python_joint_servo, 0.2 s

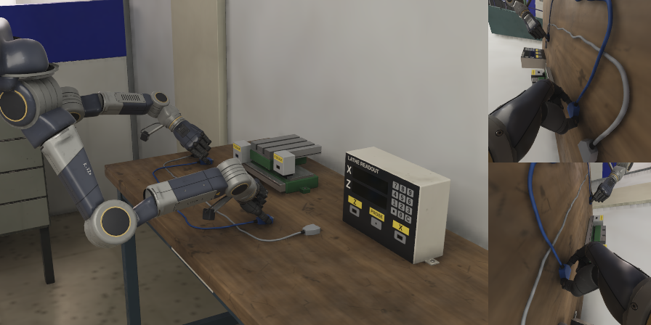R joints 46 37 -54 71 67 -54 -104, 626 -215 16, 65 -8 -75, 12 99 0, 13, tips 15 28 124, 17 67 125, 6 43 72, -10 40 64, -21 39 57. L joints 35 58 -54 32 97 -64 -137, 682 275 14, 64 -7 -77, 10 99 0, 14, tips 15 -26 124, 15 -68 125, 6 -44 73, -10 -40 65, -21 -39 59. Torso joints 630. Base. Camera -126 -1544 702, 44 84 -33, 89 -46 -1
right.servo_j([0.801, 0.652, -0.948, 1.234, 1.166, -0.937, -1.817])
right.gripper.move(0.013)
right.move_thumb(0.015, 0.028, 0.124)
right.move_index(0.017, 0.067, 0.125)
right.move_middle(0.006, 0.043, 0.072)
right.move_ring(-0.010, 0.040, 0.064)
right.move_little(-0.021, 0.039, 0.057)
left.servo_j([0.612, 1.019, -0.936, 0.561, 1.693, -1.118, -2.386])
left.gripper.move(0.014)
left.move_thumb(0.015, -0.026, 0.124)
left.move_index(0.015, -0.068, 0.125)
left.move_middle(0.006, -0.044, 0.073)
left.move_ring(-0.010, -0.040, 0.065)
left.move_little(-0.021, -0.039, 0.059)
torso.move(0.630)
base.move(0.000, 0.000, 0.000)

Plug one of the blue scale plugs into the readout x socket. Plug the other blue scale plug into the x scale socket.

right.servo_j([0.801, 0.659, -0.946, 1.238, 1.169, -0.947, -1.814])
right.gripper.move(0.000)
right.move_thumb(0.019, 0.061, 0.110)
right.move_index(0.021, 0.034, 0.111)
right.move_middle(0.006, 0.043, 0.069)
right.move_ring(-0.010, 0.040, 0.061)
right.move_little(-0.020, 0.039, 0.056)
left.servo_j([0.622, 1.019, -0.940, 0.585, 1.686, -1.121, -2.367])
left.gripper.move(0.000)
left.move_thumb(0.019, -0.060, 0.110)
left.move_index(0.021, -0.035, 0.111)
left.move_middle(0.006, -0.043, 0.070)
left.move_ring(-0.010, -0.040, 0.063)
left.move_little(-0.021, -0.039, 0.057)
